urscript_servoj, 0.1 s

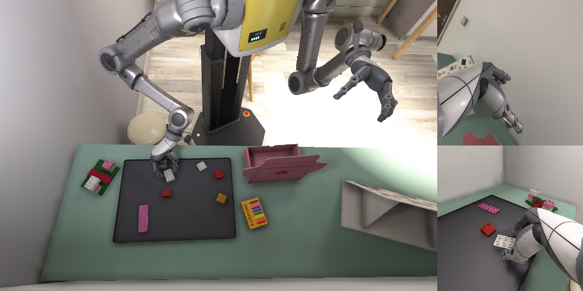R joints -35 46 -21 128 -23 -82 148, 302 -499 26, 51 -6 -86, -12 -99 0, 20, tips 14 25 134, 17 75 136, 7 47 80, -11 43 71. L joints 20 -7 2 144 -162 82 -113, 525 15 440, 47 -86 -20, -88 -46 -10, 104, tips 9 10 133, 25 -112 135, 6 -113 135, -11 -113 131. Torso joints 778. Base. Camera 677 -520 943, -38 25 -89, 47 88 5
servoj([-0.6071, 0.8040, -0.3700, 2.2275, -0.4020, -1.4337, 2.5766]) # right
rq_move(207) # right
set_thumb([0.014, 0.025, 0.134]) # right
set_index([0.017, 0.075, 0.136]) # right
set_middle([0.007, 0.047, 0.080]) # right
set_ring([-0.011, 0.043, 0.071]) # right
servoj([0.3518, -0.1183, 0.0414, 2.5117, -2.8272, 1.4230, -1.9649]) # left
rq_move(0) # left
set_thumb([0.009, 0.010, 0.133]) # left
set_index([0.025, -0.112, 0.135]) # left
set_middle([0.006, -0.113, 0.135]) # left
set_ring([-0.011, -0.113, 0.131]) # left
set_torso([0.778])
set_base([0.000, 0.000, 0.0000])

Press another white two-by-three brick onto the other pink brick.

servoj([-0.6056, 0.8079, -0.3765, 2.2209, -0.4036, -1.4300, 2.5854]) # right
rq_move(223) # right
set_thumb([0.015, 0.029, 0.135]) # right
set_index([0.017, 0.069, 0.136]) # right
servoj([0.3502, -0.1180, 0.0406, 2.5114, -2.8269, 1.4212, -1.9651]) # left
set_base([0.000, 0.000, 0.0003])
